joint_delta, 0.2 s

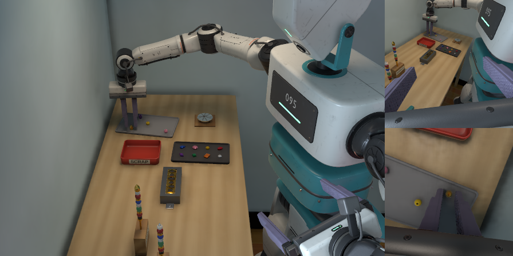R joints 60 76 -72 64 -92 77 -87, 416 -622 856, 0 0 -100, 96 -28 0, 22. L joints 5 53 35 116 -40 104 -27, 279 258 1180, -6 -95 -32, -96 -4 29, 128. Torso joints 398. Base. Camera 677 799 1780, -28 -79 -55, -94 34 -1

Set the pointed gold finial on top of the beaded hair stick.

R487493497492503483498500 B500500500
